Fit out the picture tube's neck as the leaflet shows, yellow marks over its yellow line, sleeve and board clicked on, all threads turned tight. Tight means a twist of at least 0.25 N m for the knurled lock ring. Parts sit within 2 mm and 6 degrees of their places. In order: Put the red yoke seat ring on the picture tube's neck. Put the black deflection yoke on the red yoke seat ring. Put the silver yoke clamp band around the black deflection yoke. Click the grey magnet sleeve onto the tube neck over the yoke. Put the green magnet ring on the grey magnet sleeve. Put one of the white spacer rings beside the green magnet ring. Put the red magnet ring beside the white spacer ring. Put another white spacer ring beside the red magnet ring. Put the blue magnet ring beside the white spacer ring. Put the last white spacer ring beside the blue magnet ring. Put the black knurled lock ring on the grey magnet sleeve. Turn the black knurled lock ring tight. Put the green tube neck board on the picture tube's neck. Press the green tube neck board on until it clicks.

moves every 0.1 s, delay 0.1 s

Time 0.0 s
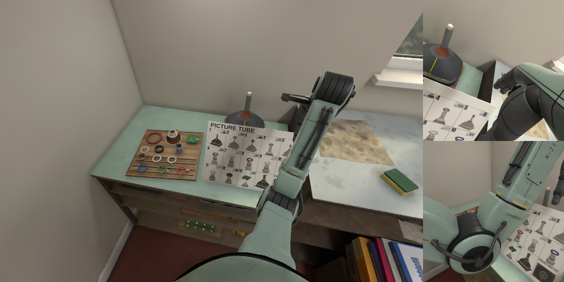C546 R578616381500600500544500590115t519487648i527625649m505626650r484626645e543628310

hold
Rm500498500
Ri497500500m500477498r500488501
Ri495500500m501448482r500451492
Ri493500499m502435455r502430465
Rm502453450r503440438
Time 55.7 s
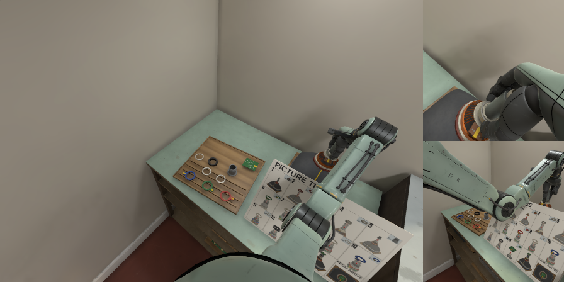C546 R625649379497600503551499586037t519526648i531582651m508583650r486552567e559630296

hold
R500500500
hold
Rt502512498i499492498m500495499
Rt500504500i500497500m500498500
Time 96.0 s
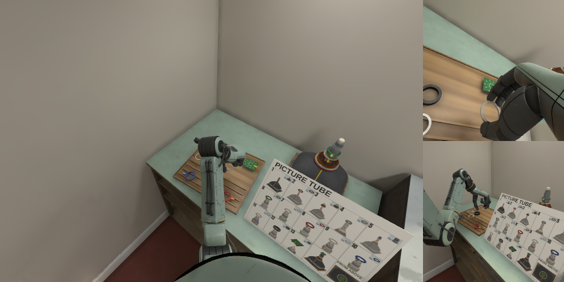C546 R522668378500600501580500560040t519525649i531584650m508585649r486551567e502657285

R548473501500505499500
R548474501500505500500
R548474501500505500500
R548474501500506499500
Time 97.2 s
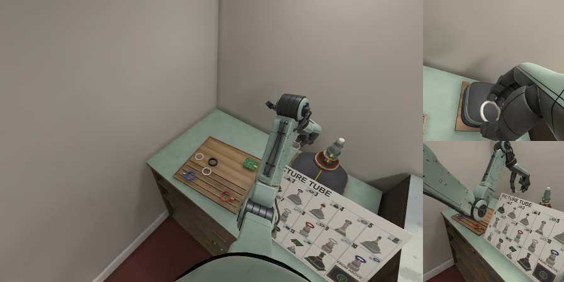C546 R586633379501600500592499540040t519525649i531584650m508585649r486551567e534635308

R548476501500505499500
R550479501500505499500
R551483501501505499500
R550489501501505499500
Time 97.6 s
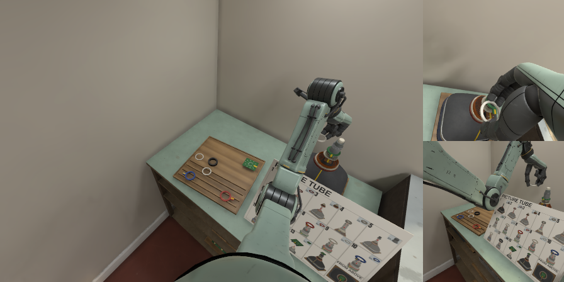C546 R608623379501600500594499533040t519525649i531584650m508585649r486551567e547623312

R547497501501505499500
R532509501
R515516500501502499500
R504512501
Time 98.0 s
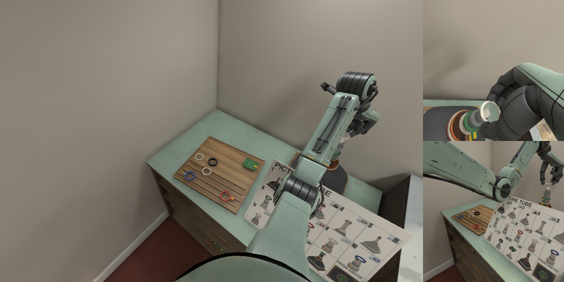C546 R624624379501600500596499528040t519525649i531584650m508585649r486551567e554618311

R500505501
hold
hold
R500507499500500501500
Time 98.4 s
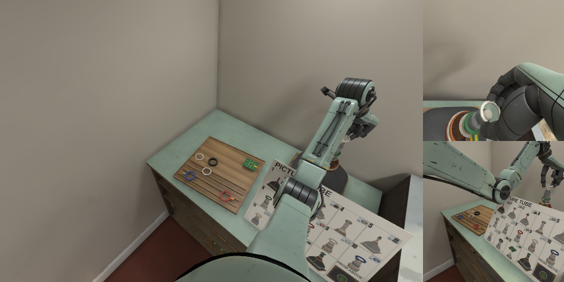C546 R625626379502600501596498527040t519525649i531584650m508585649r486551567e554619311

R500514499501500502500
R500520500
R500521500500501500500
R500515499500503500500
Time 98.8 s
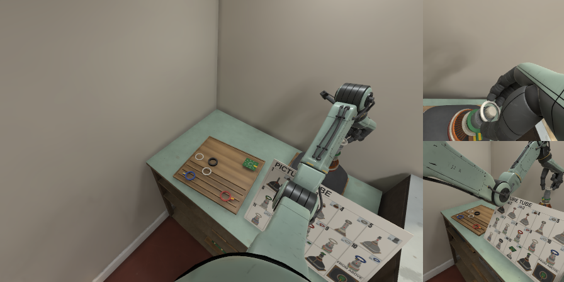C546 R625633379500600501596500527040t519525649i531584650m508585649r486551567e553623309

R500506500500506500500
R500501500500507500500
R500501500500507499500
R500502500500507499500
